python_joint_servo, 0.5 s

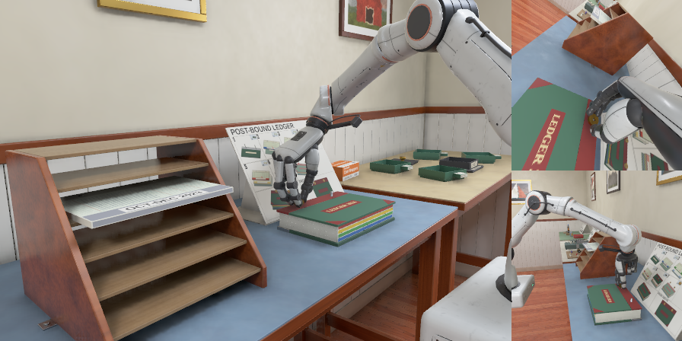R joints 22 42 74 11 91 -141, 673 -106 80, 1 0 -100, 18 98 0, 17, tips 13 45 177, 39 79 178, 16 88 177, -14 59 88, -31 58 80. Torso joints 473. Base. Camera -50 674 351, 74 -65 -18, -66 -75 -2
arm.servo_j([0.377, 0.727, 1.283, 0.184, 1.583, -2.463])
arm.gripper.move(0.017)
arm.move_thumb(0.013, 0.045, 0.177)
arm.move_index(0.039, 0.079, 0.178)
arm.move_middle(0.016, 0.088, 0.177)
arm.move_ring(-0.014, 0.059, 0.088)
arm.move_little(-0.031, 0.058, 0.080)
torso.move(0.473)
base.move(0.000, 0.000, 0.000)

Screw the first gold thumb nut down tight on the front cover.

arm.servo_j([0.377, 0.727, 1.283, 0.185, 1.582, -2.462])
arm.gripper.move(0.004)
arm.move_thumb(0.027, 0.059, 0.173)
arm.move_index(0.030, 0.078, 0.176)
arm.move_middle(0.008, 0.075, 0.175)
